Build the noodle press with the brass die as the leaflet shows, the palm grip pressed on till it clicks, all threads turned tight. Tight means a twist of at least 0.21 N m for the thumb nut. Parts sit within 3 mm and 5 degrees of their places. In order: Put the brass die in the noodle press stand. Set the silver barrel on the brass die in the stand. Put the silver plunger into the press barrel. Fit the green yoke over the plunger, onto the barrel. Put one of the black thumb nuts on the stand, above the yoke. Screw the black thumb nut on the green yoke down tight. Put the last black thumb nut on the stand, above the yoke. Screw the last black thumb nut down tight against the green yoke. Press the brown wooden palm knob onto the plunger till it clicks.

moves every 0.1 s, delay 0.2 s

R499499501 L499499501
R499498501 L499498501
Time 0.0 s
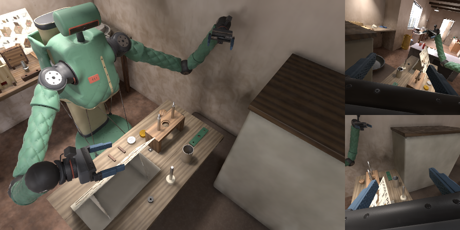C549 R462664346585522548552477418110e343750351 L570657509478507403402501522110e538763603

R499495501e504498500 L499495501e500498497
R499491501e504494500 L499491501e500494497
R499488501e504490501 L499488501e500491497
R499485501e504488501 L499486501e500488497
R499482501e504484501 L499482501e500484497
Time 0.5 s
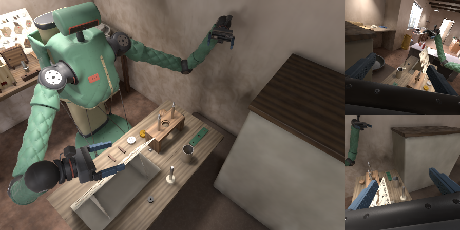C549 R462662346585522548552477418110e344748351 L570655509478507403402501522110e539761603

R499479501e504481501 L499479501e500481497
R499476501e505478500 L499476501e500478497
R499473501e506477500 L499474501e501476497
R499470501e506475499 L499471501e503474496
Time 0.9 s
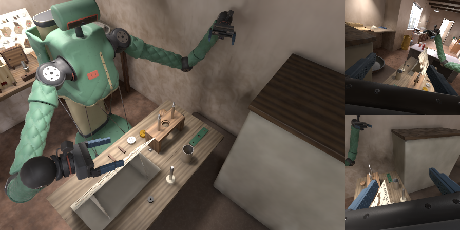C549 R462655346585522548552477418110e343741351 L570648509478507403402501522110e539754603

R499472501e506476499 L499472501e503475496
R499475500e505478500 L499475501e501478497
R499477500e505480501 L499477501e500479497
R499477501e504479501 L499477501e500479497
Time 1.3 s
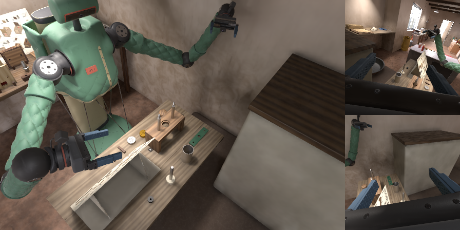C549 R462645346585522548552477418110e344731350 L570638509478507403402501522110e539743603

R499476501e504478500 L499476501e500478497
R499476501e504479500 L499476501e501478497
R499478501e505480500 L499477501e501480496
R499479501e505481501 L499479501e500481496
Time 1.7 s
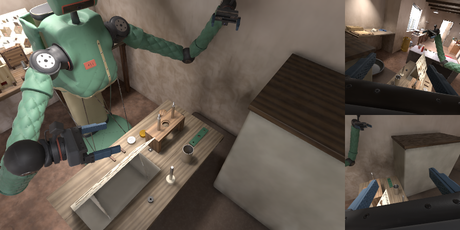C549 R462635346585522548552477418110e344721350 L570628509478507403402501522110e539734603

R499477501e505480501 L499477501e500480496
R499476501e505479501 L499477501e500479497
R499477501e505479500 L499477501e501479497
R499477501e505479500 L499477501e501479497
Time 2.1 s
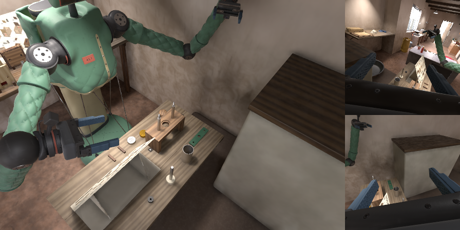C549 R462626346585522548552477418110e344712350 L570619509478507403402500522110e539725603

R499477501e505480500 L499477501e501480496
R499480501e505482501 L499480501e500482496
R499479501e504481501 L499479501e500481496
R498478501e505480501 L499478501e500480497
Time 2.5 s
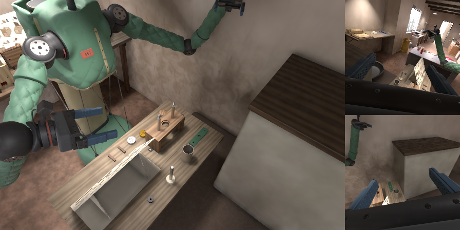C549 R462617346585522548552477418110e344704350 L570610509478507403402501522110e539716603

R498475501e505478500 L499476502e501478497
R499477501e506479500 L499477502e501479496
R499479501e506481500 L499479501e501481496
R499478501e506481500 L499478501e501480496
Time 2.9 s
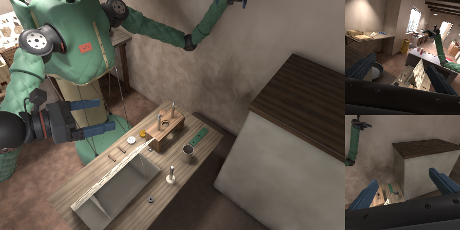C549 R462608346585522548552477418110e344695351 L570601509478507403402501522110e539707603

R499479501e505481500 L499479501e501481496
R499480501e505482501 L499480501e500482496
R499479501e505481501 L498479501e500481496
R499476501e506479501 L498477501e500479496
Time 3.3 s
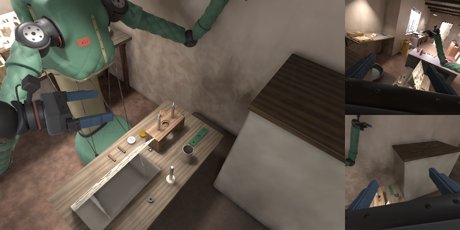C549 R462600346585522548552477418110e344686350 L571593509478507403402501522110e539699603

R498476501e506478500 L499476501e501478496
R498477501e506480500 L499477501e501479496
R499477501e506480500 L499477502e501479496
R499478501e506480500 L499478502e501480496
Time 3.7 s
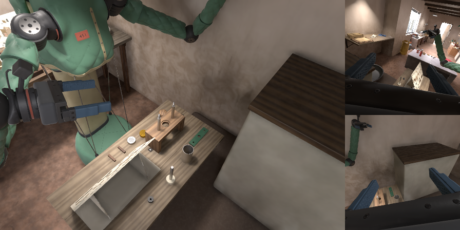C549 R462591346585522548552477418110e344678351 L570584509478507403402501522110e539690603

R499479502e505481500 L499479501e501480496
R499479502e506481501 L499479501e501481496
R499478501e506480501 L499478501e500480496
R498477501e506479500 L499477501e501479496
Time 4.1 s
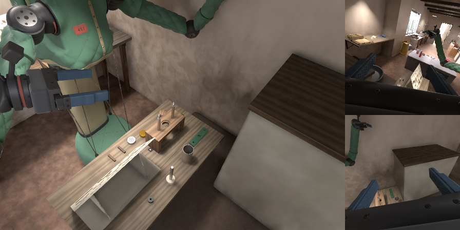C549 R462583346585522548552477418110e344669350 L570576509478507403402500522110e539682603

R498478501e506480500 L498478501e501480495
R499479501e506481500 L498479502e501481495
R499478501e507480500 L499478501e501480495
R499480501e506482501 L499480501e500482496
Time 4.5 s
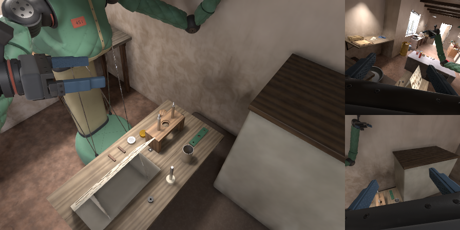C549 R462574346585522548552477418110e344661351 L570567509478507403402501522110e539673604

R499483501e505483502 L499483501e499484496
R499486501e504486502 L499486502e498487497
R498489501e505490501 L499490502e499491496
R498493502 L498493501e501495495
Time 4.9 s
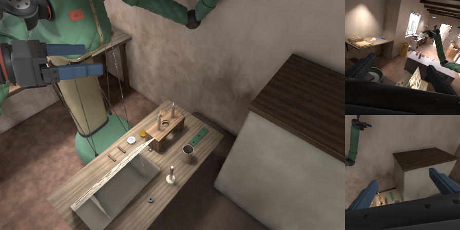C549 R462566346585522548552477418110e343653351 L570559509478507403402501522110e539665604

L499496501
hold
hold
hold
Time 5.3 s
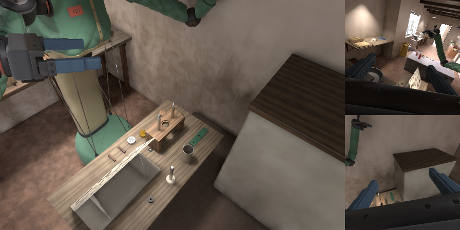C549 R462564346585522548552477418110e343650351 L570557509478507403402501522110e538663604

hold
R499508506500501501500
R499520512500501502497
R499530517499502504500
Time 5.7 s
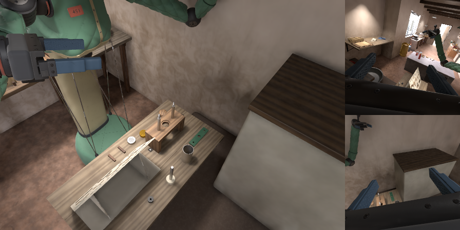C549 R462564346585522548552477418110e343650351 L571557509478507403402501522110e538663604

R499536519499503505500
R499543523499503505497
R499547525499503506496
R499550526499503506500e482520511
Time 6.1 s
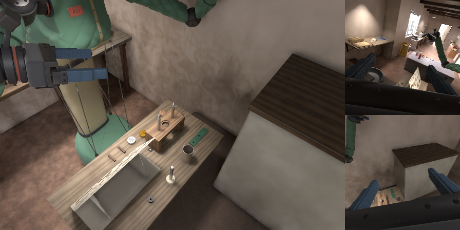C549 R463576352585527545551479416107e336655353 L571557509478507403402501522110e538663604

R500550526499503506500e483520512
R500550527500503506500e484518512
R499549526499503506496e483514511
R499550526499503506500e485514511
